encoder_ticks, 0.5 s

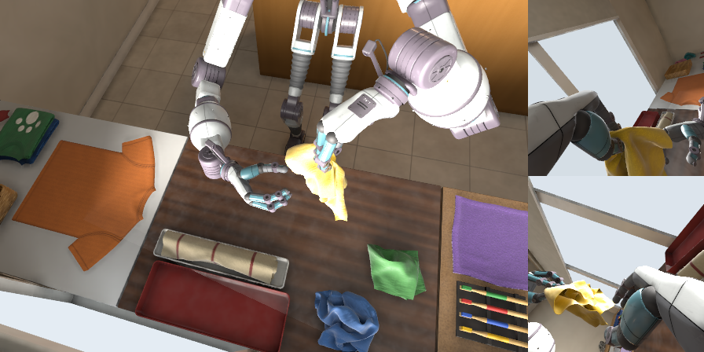R joints 51 25 -26 94 124 -41 17, 726 13 997, -28 93 26, 96 29 -1, 50, tips 22 23 153, 30 93 154, 6 95 154. L joints 84 34 -25 115 59 -85 13, 749 112 1202, 28 -20 -94, -75 57 -34, 0, tips 22 -43 154, 32 -62 155, 5 -62 155. Torso joints 435. Base. Camera 1101 118 1812, -42 -17 -89, -26 96 -7
2624,2329,1749,3119,3460,1579,2246,50,22,23,153,30,93,154,6,95,154,3006,2439,1765,3352,2718,1085,2199,0,22,-43,154,32,-62,155,5,-62,155,435,0,0,2048

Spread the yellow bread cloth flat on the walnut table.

2648,2311,1708,3123,3446,1603,2262,50,21,22,153,30,93,155,6,94,154,3004,2439,1765,3352,2718,1087,2199,1,25,-77,141,28,-41,145,7,-51,149,436,0,0,2048
